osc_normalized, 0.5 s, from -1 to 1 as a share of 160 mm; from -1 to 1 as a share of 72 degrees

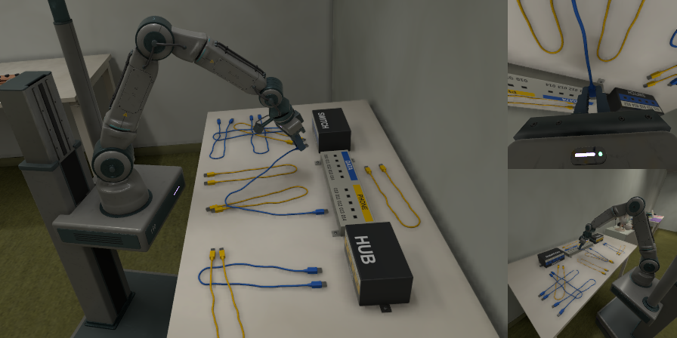R 584 230 111, 32 24 -92, -60 80 0, 13. Base. Camera 752 -987 816, -22 81 -54, 97 21 -8

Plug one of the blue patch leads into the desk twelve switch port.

[-0.008, 0.823, -0.108, 0.000, -0.005, -0.294, 1.00, 0.000, 0.000, 0.000]
